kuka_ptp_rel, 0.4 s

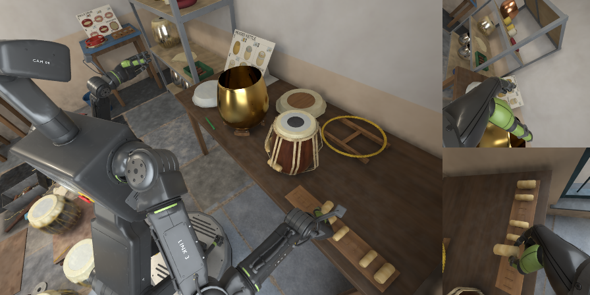R joints -50 36 48 104 47 -52 124, 244 -627 85, 83 8 -55, -37 -67 -65, 9, tips 16 33 123, 16 69 125, 7 44 63, -10 42 57, -22 41 51. L joints 29 28 -8 140 18 -71 126, 490 159 491, 65 -75 11, -76 -63 17, 96, tips 15 12 123, 21 -106 124, 4 -106 125, -13 -107 122, -28 -104 102. Torso joints 422. Base. Camera -114 -544 821, 54 40 -74, 41 -89 -17

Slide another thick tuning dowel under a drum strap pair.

R: PTP_REL {A1 4.81, A2 0.99, A3 -3.04, A4 -3.99, A5 23.48, A6 -0.37, A7 -6.15}
R: GRIP(0.0)
R: SET_middle({middle_x 0.0, middle_y 0.8, middle_z -0.9})
R: SET_ring({ring_x 0.1, ring_y 1.1, ring_z -1.0})
L: PTP_REL {A1 0.10, A2 0.01, A3 0.01, A4 0.00, A5 0.05, A6 -0.09, A7 0.02}
